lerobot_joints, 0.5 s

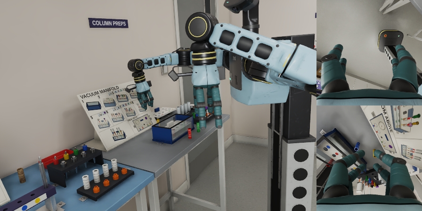R joints 95 38 -97 76 -83 98 -79, 527 -234 152, -16 -8 -98, 45 -89 0, 18, tips 19 -17 131, 19 18 131, -19 18 132, -19 -16 131. L joints 110 104 -81 127 -76 115 -65, 291 418 265, 0 0 -100, 0 -100 0, 112, tips 19 66 131, 19 -66 131, -19 -66 131, -19 66 131. Torso joints 732. Base. Camera 365 1034 451, 8 -97 -23, -99 -6 -9
{"right_j1.pos": 95.4, "right_j2.pos": 38.0, "right_j3.pos": -96.5, "right_j4.pos": 76.5, "right_j5.pos": -83.3, "right_j6.pos": 97.8, "right_j7.pos": -78.7, "right_grip.pos": 16, "right_thumb_x.pos": 18.6, "right_thumb_y.pos": -16.9, "right_thumb_z.pos": 131.1, "right_index_x.pos": 18.6, "right_index_y.pos": 17.6, "right_index_z.pos": 131.4, "right_middle_x.pos": -18.6, "right_middle_y.pos": 17.6, "right_middle_z.pos": 131.6, "right_ring_x.pos": -18.6, "right_ring_y.pos": -16.1, "right_ring_z.pos": 130.6, "left_j1.pos": 110.3, "left_j2.pos": 104.2, "left_j3.pos": -81.4, "left_j4.pos": 126.8, "left_j5.pos": -76.2, "left_j6.pos": 115.4, "left_j7.pos": -64.6, "left_grip.pos": 100, "left_thumb_x.pos": 18.6, "left_thumb_y.pos": 66.1, "left_thumb_z.pos": 131.1, "left_index_x.pos": 18.6, "left_index_y.pos": -66.1, "left_index_z.pos": 131.0, "left_middle_x.pos": -18.6, "left_middle_y.pos": -66.1, "left_middle_z.pos": 131.0, "left_ring_x.pos": -18.6, "left_ring_y.pos": 66.1, "left_ring_z.pos": 131.0, "t1.pos": 731.7, "forward.pos": 0.0, "left.pos": 0.0, "turn_left.pos": 0.0}

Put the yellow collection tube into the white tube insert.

{"right_j1.pos": 95.5, "right_j2.pos": 39.3, "right_j3.pos": -96.5, "right_j4.pos": 77.8, "right_j5.pos": -83.4, "right_j6.pos": 97.5, "right_j7.pos": -78.7, "right_grip.pos": 16, "right_thumb_x.pos": 18.7, "right_thumb_y.pos": -16.3, "right_thumb_z.pos": 131.3, "right_index_x.pos": 18.6, "right_index_y.pos": 17.5, "right_index_z.pos": 131.4, "right_middle_x.pos": -18.6, "right_middle_y.pos": 17.5, "right_middle_z.pos": 131.7, "right_ring_x.pos": -18.6, "right_ring_y.pos": -16.5, "right_ring_z.pos": 130.7, "left_j1.pos": 110.6, "left_j2.pos": 104.2, "left_j3.pos": -80.9, "left_j4.pos": 127.9, "left_j5.pos": -75.5, "left_j6.pos": 115.8, "left_j7.pos": -63.4, "left_grip.pos": 100, "left_thumb_x.pos": 18.6, "left_thumb_y.pos": 66.1, "left_thumb_z.pos": 131.0, "left_index_x.pos": 18.6, "left_index_y.pos": -66.1, "left_index_z.pos": 131.0, "left_middle_x.pos": -18.6, "left_middle_y.pos": -66.1, "left_middle_z.pos": 131.0, "left_ring_x.pos": -18.6, "left_ring_y.pos": 66.1, "left_ring_z.pos": 131.0, "t1.pos": 731.7, "forward.pos": -17.5, "left.pos": -29.0, "turn_left.pos": 0.6}
